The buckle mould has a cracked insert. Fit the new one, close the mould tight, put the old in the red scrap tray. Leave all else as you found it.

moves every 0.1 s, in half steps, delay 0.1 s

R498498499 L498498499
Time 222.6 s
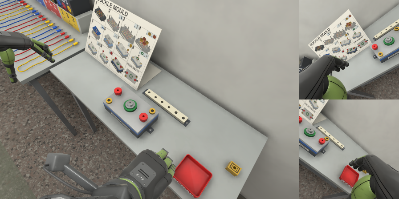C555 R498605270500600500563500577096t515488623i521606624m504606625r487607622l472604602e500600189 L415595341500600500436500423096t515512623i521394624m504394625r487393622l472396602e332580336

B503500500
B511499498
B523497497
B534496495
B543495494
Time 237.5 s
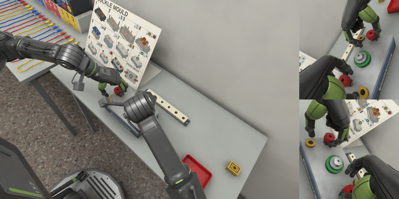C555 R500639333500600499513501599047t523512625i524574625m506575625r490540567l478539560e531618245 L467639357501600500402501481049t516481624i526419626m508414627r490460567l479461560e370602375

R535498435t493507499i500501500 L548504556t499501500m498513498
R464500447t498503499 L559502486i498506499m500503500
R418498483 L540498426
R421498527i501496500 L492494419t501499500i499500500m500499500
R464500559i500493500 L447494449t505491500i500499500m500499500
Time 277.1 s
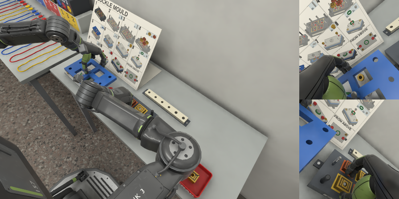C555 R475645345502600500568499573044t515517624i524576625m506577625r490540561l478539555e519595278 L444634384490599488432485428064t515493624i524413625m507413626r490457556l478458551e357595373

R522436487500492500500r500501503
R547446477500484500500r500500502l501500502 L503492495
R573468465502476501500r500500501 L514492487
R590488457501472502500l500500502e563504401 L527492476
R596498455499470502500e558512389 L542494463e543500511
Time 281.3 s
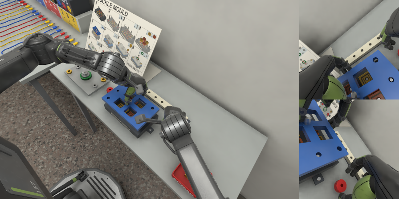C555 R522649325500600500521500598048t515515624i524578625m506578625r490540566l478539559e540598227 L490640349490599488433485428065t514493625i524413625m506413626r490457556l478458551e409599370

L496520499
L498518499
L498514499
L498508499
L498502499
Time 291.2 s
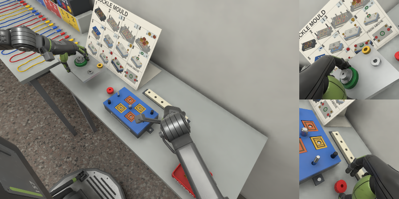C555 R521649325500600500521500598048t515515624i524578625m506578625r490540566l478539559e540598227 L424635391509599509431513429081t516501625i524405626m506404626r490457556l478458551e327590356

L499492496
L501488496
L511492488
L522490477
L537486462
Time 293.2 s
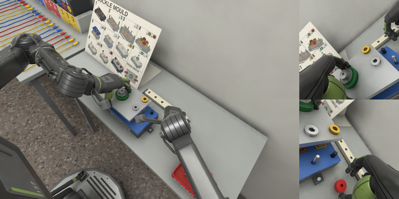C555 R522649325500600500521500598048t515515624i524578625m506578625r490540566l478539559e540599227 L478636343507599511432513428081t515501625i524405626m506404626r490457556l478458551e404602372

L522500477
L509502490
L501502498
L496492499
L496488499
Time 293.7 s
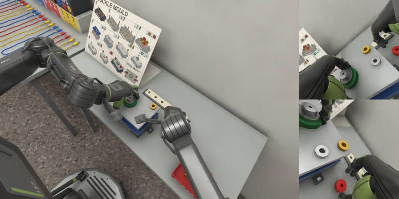C555 R522649325500600500521500598048t515515624i524578625m506578625r490540566l478539559e540598227 L483637339506599512431513428081t515501625i524405626m506404626r490457556l478458551e408602370

L498492499
L497492497
L496488499502500499500
L498494499
hold
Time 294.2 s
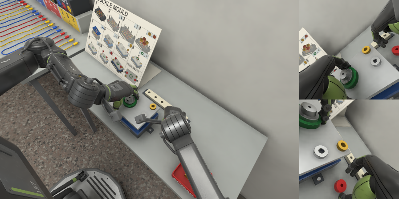C555 R522649325500600500521500598048t515515624i524578625m506578625r490540566l478539559e540598227 L483637339507599512431514428081t515501625i524405626m506404626r490457556l478458551e408603370

L496490499
L498490499
L498492499500500500500
L496488499500500500500
L498490499
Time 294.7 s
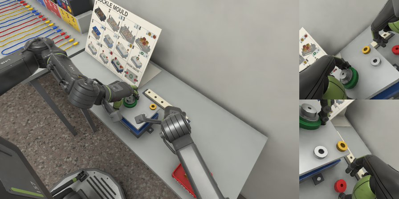C555 R522649325500600500521500598048t515515624i524578625m506578625r490540566l478539559e540598227 L483637339506599512431513428081t515501625i524405626m506404626r490457556l478458551e408603370

Lt503443488
L497490497
L497492497
hold
L496488499
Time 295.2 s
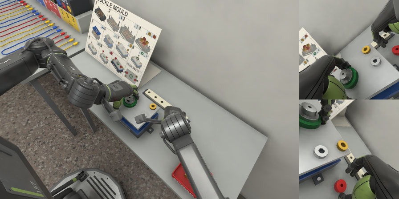C555 R522649325500600500521500598048t515515624i524578625m506578625r490540566l478539559e540598227 L482637339506599512431513428081t515501625i524405626m506404626r490457556l478458551e408603370

L498490499
L498494499
L498490499
L498492499
L496496499
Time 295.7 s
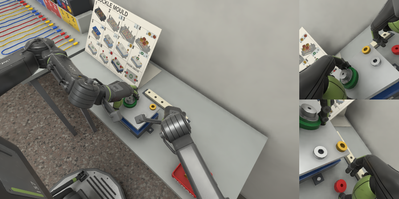C555 R522649325500600500521500598048t515515624i524578625m506578625r490540566l478539559e540598227 L483637339506599512431513428081t515501625i524405626m506404626r490457556l478458551e408603370

L496496499
L498500499
L498506499
L497500497
L498496499
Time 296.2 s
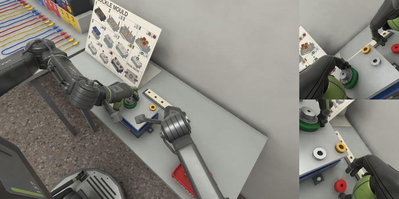C555 R522649325500600500521500598048t515515624i524578625m506578625r490540566l478539559e540598227 L482640339506599512431513428081t515501625i524405626m506404626r490457556l478458551e408605370

hold
L496488499
L498490499
hold
L497490497
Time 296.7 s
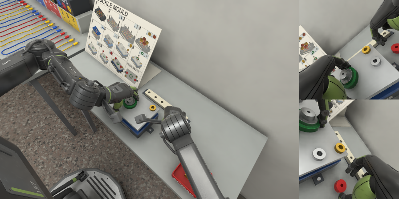C555 R522649325500600500521500598048t515515624i524578625m506578625r490540566l478539559e540598227 L483640339506599512431513428081t515501625i524405626m506404626r490457556l478458551e408605370

L497498497e502494501
L497506497
hold
L498504499
L498504499
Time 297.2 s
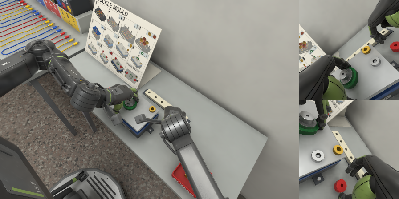C555 R522649325500600500521500598048t515515624i524578625m506578625r490540566l478539559e540599227 L482642339506599512431513428081t515501625i524405626m506404626r490457556l478458551e407605370

hold
hold
hold
hold
hold
hold
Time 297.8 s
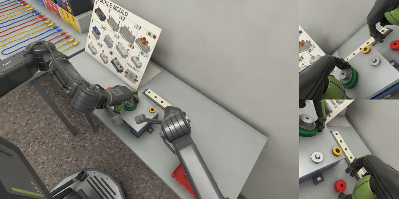C555 R522649325500600500521500598048t515515624i524578625m506578625r490540566l478539559e540599227 L482644339506599512431513428081t515501625i524405626m506404626r490457556l478458551e407606370

hold
hold
hold
hold
hold
Lt503443489
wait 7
L496498499
L496504499t502456496i498521501m500522498
L498508499t500485501i499507501m500508500
L499508498t500501500i500499500m500499500
Lt500503500i500497500m500497500
Lt500503500i500496500m500495500
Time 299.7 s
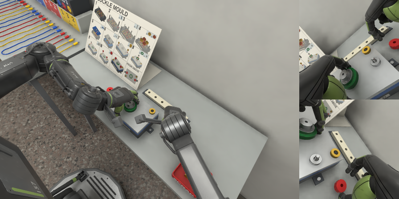C555 R522649325500600500521500598048t515515624i524578625m506578625r490540566l478539559e540599227 L483646339507599512432513428085t515504624i524404626m506403626r490457556l478458551e407608369

L496500499t500508499i500493499m500490500r500502504l501502502
L496498501i500494498r500501503l500501503
L498482501i500495498m500496499r500502507l501502505
L498462499t500492501i500503500m500506499r500502508l501501507
L495444503t500484501i500509499m500513499
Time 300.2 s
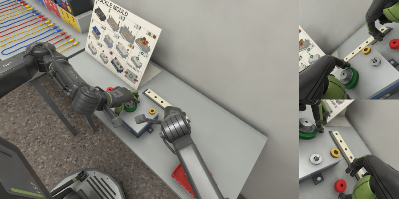C555 R522649325500600500521500598048t515515624i524578625m506578625r490540566l478539559e540599227 L482643339507599512431514428096t515511623i524399626m506394626r490459561l479460555e407606370

L489436512t500485501i500508499m500512500r500500503e491462512
L473448534497508503500t500489500m500512500l500500501
L458468559495516505500t500488500i500509499m500512500
L445486577492520506500t500494500i500512500m500512500
L442494582490520506500t500495500i500511500m500510500
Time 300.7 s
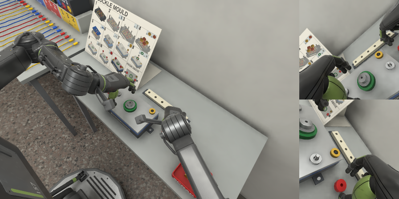C555 R522649325500600500521500598048t515515624i524578625m506578625r490540566l478539559e540599227 L478632346505599510427511432066t515492625i524410625m506412625r490460566l479461560e398599374

L442498582492520506500t500497500i500505500m500505500
L444500581493520504500i500503500m500503500e388488500
L448516573493518504500t500501500i500501500m501500500
L457536561495516505500t500493499i500505499m500505499r500500499l500500499
L475560535t500498500i500501500m500501500r499500500l500501500
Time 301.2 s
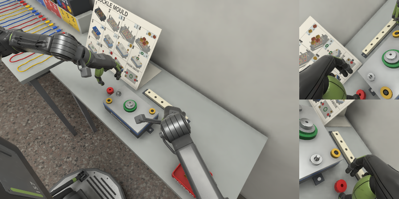C555 R522649325500600500521500598048t515515624i524578625m506578625r490540566l478539559e540599227 L461634369501600501415501448050t515487625i524422625m506421625r490460566l479461560e364598374

L491574512t500492499i500503500m500504500r500500499l500500499
L498564499t500502500i500498500m500498500r500500501l501500500
L499544498t500502500i500498500m500498500
L499520498l500500501
hold
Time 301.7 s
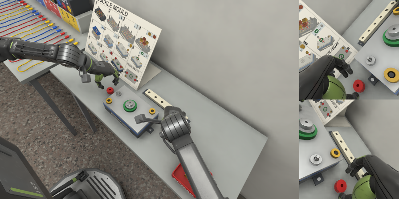C555 R522649325500600500521500598048t515515624i524578625m506578625r490540566l478539559e540599227 L459649372500600500414500450045t515483624i524423625m506423625r490460566l479461559e362603373

L501498498
Lr500500499
R499500498 L501500498
R499514496 L499514498
R500530494t500505500i500495500m500495500 L499530496t500495500i500505500m500504500
R501538496 L499536496
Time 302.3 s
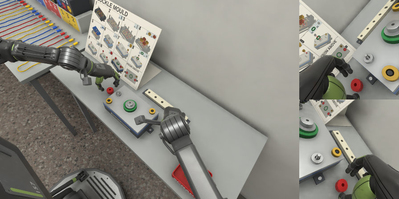C555 R522653324500600500521500598046t515516624i524577625m506577625r490540566l478539559e540600227 L459653372500600500414500450046t515484624i524423625m506422625r490460566l478461560e362605373

R501534498t500505500m500495500 L499532498t500495500m500504500
R499520498t500504500i500496500m500495500 L498520499t500496500i500504500m500504500
Rt500504500i500496500m500495500 L498504499500500500500t500496500i500504500m500504500
Rt500504500i500496500m500495500 Li500504500m500504500
Rt500504500i500496500m500495500 Lt500496500i500504500m500504500
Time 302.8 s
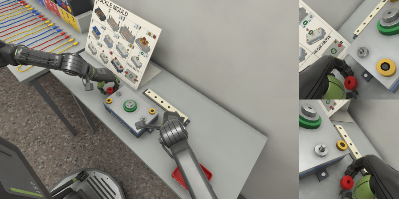C555 R522657324500600500521500598031t515523624i524570625m506569625r490540566l478539559e539602226 L459658372500600500414500450032t515477624i524430625m506429625r490460566l478461560e362607372

Rt500504500i500496500m500495500 L500498500t500496500i500504500m500504500
Rt500501500i500496500m500499500 Lt500496500i500504500m500504500
Rt499500500i500496500 Lt500501500i500504500m500504500
R498496499t500509498i500498499m500496498r500500499 L499496498t500495499i500501500m500501500l500500499
R498486499t501518495i499495498m500491497r500500497l501501498 L499486498t501486496i499504498m500504498r500500498l501500497
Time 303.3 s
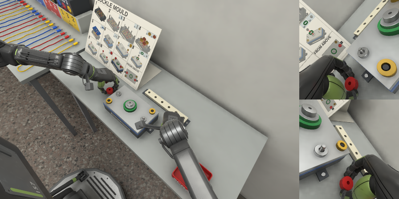C555 R522657324500600500521500598027t515524625i524566625m506566625r490540566l478539559e539602227 L459658372500600500414500450027t515476625i524434625m506433625r490460566l478461560e362607372

R498474499m500492497 L499474498t502478494i499507498m500507497r500500497e499484504
R501462498t502515496i499494498r500500497l501501497 L500460500t502479494i499509497m500509496r500500497
R501452498i499493498m500491497r500500497 L501454498i499510497m500510496r500500497l501500497
R498452499499500502500r500500497l500500498 L501454498i498511497m499511496r500500497
R498458499t501515496r500500497l500500498 L499458498t501481494r500500497
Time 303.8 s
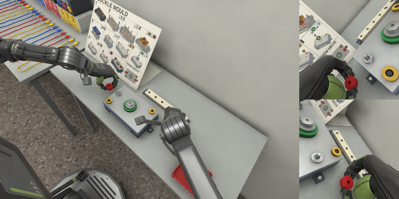C555 R522649324500600500521500598025t516526624i524566625m507566625r490540562l479540556e540599226 L459650372500600500414500450024t516472624i524434625m506433625r490460562l479461556e362604373

R498476499 L499474498r500500497l500500498
R501490498t501516496i499492498m499491497r500501497l500501498
Rl500501498 Lr500499497l500500498
Rr500501498l500501498
Rt501517495r500501498l500501498
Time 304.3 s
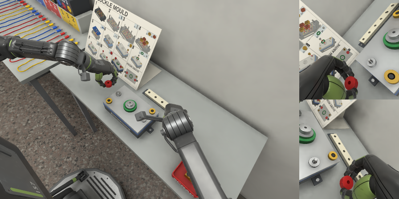C555 R522645324500600500521500598025t516526624i524566625m506566625r490541558l478541553e540597227 L459645372500600500414500450024t516472624i524434625m505433625r490460558l479461553e362602373

Rt501518495m500491496 Lr499499499l500499499
R499500498m500490496r499501499
Ri499491498r499501499 L498498499
Rt501519495 Lr500498499l500499499
R501498498
Rt501520494r500501500 L499498498
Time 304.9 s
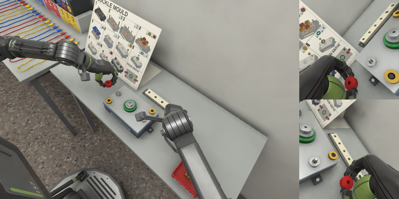C555 R522645324500600500521500598025t516526624i524566625m506566625r490542556l478542551e540597226 L459646372500600500414500450024t516472624i524434625m505433625r490458556l478459551e362602373

hold
R499488498t501521494i498491497m499489496 L499488498
R498470499 L499468498
R489452501 L503450495500504500500
R476440504500498500500 L510444486500508500500
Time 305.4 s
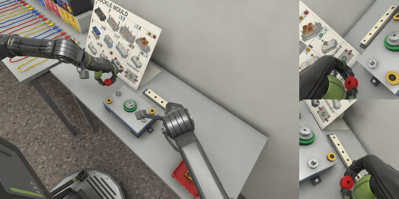C555 R521640324500600500521500598024t516526624i523566625m505565625r490543556l478542551e540595227 L459640371500600500413500451024t516472624i524434625m505433625r490457556l478459551e362600374

R450450510500494500500 L524452471500516500500t500481494l500499500
R421474517498490499500 L536474456502528501500
R412494521498490499500e494490554 L545490447502534501500e546494508
R419500518500490500500 L545498447502536499500
R441506512500492500500 L534504457502528499500
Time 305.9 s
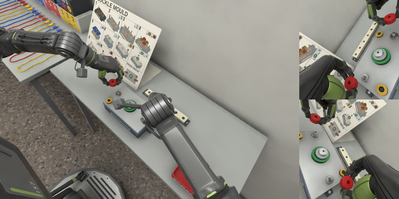C555 R503634328500600499514501599024t516526624i523566625m505565625r490543556l478542551e539591238 L469634361500600502404501474024t515472624i524434625m505433625r490457556l478458551e373598376

R470514503 L519514476500514500500
R490514497 L506516491500504500500
R499508498 L501510496
hold
hold
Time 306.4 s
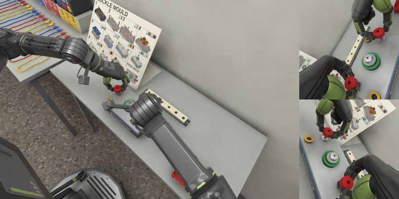C555 R499637329500600499512501599024t516526624i523566625m505565625r490543556l478542551e539593240 L472637358501600502402501480024t515472624i524434625m505433625r490457556l478458551e375600376

hold
R498500499501500498500 L498500499501500498500
R498502499501502496500t500521494 L498502501
R498504499 L498504499501498498500
R499504498 L498504499
R499506498 L499506498
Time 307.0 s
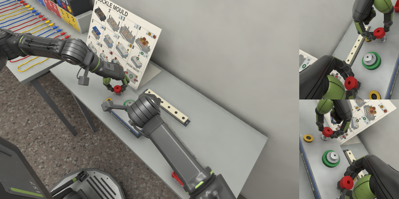C555 R499638329502600499513500599024t515526624i523566625m505565625r490543556l478542551e538593241 L471638358502600502402502479024t515472624i524434625m505433625r490457556l478458551e374600376

R501506498 L499506498
R501508498 L499508498
R501506498 L498508499
R500502500
hold
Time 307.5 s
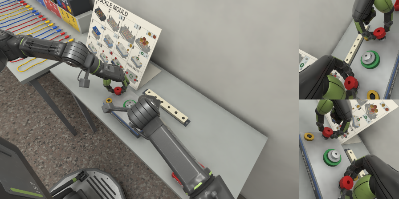C555 R499639329502600500513500599024t515526624i523566625m505565625r490543556l478542551e538594241 L471640358502600502402503479023t515472624i524434625m505433625r490457556l478458551e374601375

hold
Rt500511497i499496499m500495498 L498500499t500491498i499505499m501505498
Rt500501500i500500501m500500501 L499498498t500499500i500501500m500501500
Rt500498500i500502500m500502500 Lt500502500i500498500m500498500
R501500498t500496500i500504500m500504500 Lt500504500i500496500m499496500
Rt500494500i500509500m500510500r500499502l500499501 Lt500508500i500493500m500493500r500501502l500501501
R493498494t500494500i500507500r500500504l500500503 L503498497i500493500m501493500r500503503l501502505
R470496480501500502500t500497500m501505500r500499504l500499504 L521496481498500501500i500496500m501497500r500501505l501501503
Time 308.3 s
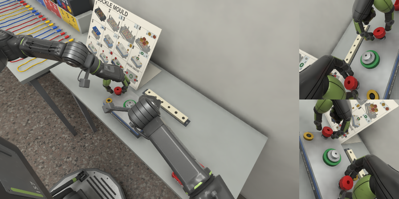C555 R499640329502600499513500599037t515520624i523573625m505572626r490542557l478541552e538594241 L471640358502600502402502479036t515478624i524427625m505426625r490458557l478459552e374601375

R461496467i500501500r500498506l501497504 L538496473497500503500r500501503l501502505
R512496468r500498505l501498505 L522496518497500503500r500500502l501501504
R567498482r500499504 L489498567r500500502
R569500522m499488498 L448496559r500500502
R533502556i498490500r500500502l500500501 L432498509t493493500r500500502l500500502
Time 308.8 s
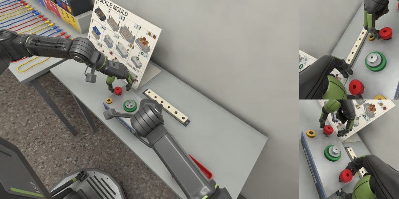C555 R504639327501600500513500599044t515518624i524578625m506576625r490540565l479539559e539594235 L472640364500600500402500479043t516483624i524425625m506425625r490459562l479461558e374601375

R465498555i499496500m500499500 L458500448t499498500r500500502
R419496525500500500500i500499500 L501498416r500500502e531500502
R426496473i500501500m500502500 L545500431i501511499r500500502
R465496435t510510500 L561500481
R534498439t503504500 L539496549i500501500
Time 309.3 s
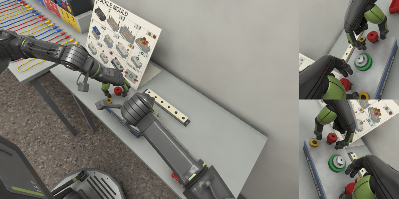C555 R493639327500600500513500599043t515518624i524575625m506575625r490540566l478539559e538595242 L474640353500600500402500479041t515481624i524426625m506424625r490459565l478461560e380602375

R579498473 L497498582
R577502522t499500500m498489499 L453498560
R537504557i497491499m499491499 L434500508t495494499
R465500555m500498500 L459500444t499498500
R417496524i500499500 L502498414
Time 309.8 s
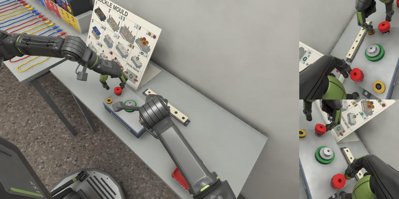C555 R502640333500600499513501599043t511517624i523575625m506574625r490540566l478539559e538595242 L467640361501600501402501478046t515481624i523416626m506425625r490459565l479461560e369601375

R425494472m500501500 L543500430t500501500i501510499e567502505
R465494437t511510500 L561500481i500507500
R536498441t503504500 L541496548i500501500
R581500473t501501500 L500498581
R575502521t499499500m498490498 L453498560
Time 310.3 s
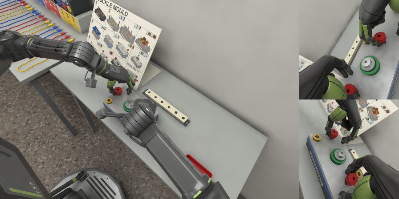C555 R500639325500600501512499599048t516519624i526583626m507581626r490540566l478539559e539595235 L474640361499600500402499479047t519487625i524426625m506425625r490459565l479461560e377601375

R535502557t499499500m499492498 L434498508t496494500
R465498555m500499500 L456500445
R417496524e485496564 L499498415t500499500
R425496472e498496514 L543500430i501510500
R463496437t510510501 L561500479i500508500
